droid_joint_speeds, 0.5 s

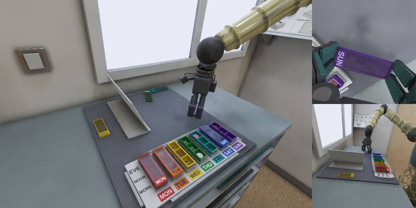R joints 140 44 28 120 -69 -56 32, 634 -282 60, 1 0 -100, 32 -95 1, 101. Torso joints 624. Base. Camera 447 229 398, 52 -67 -53, -77 -64 4

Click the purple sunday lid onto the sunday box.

[0.11, 0.19, 0.06, 0.45, -0.24, -0.09, -1.01, 0.17, -0.002, 0.000, 0.000, 0.000]
